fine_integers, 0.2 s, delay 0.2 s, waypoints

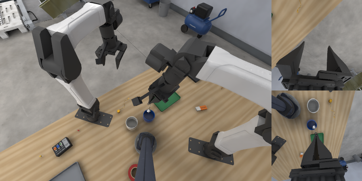R 131 23 193, 5 18 -98, 51 84 18, 2. L 288 265 171, 1 -3 -100, 5 100 -3, 75. Camera -94 19 631, 51 15 -85, 28 -96 0
13075,2274,19295,8303,30127,3000,167,28805,26494,17144,775,31307,-412,7500

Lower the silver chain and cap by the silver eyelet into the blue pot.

13042,2210,18912,8300,30048,3194,0,28805,26495,17143,775,31308,-412,7500
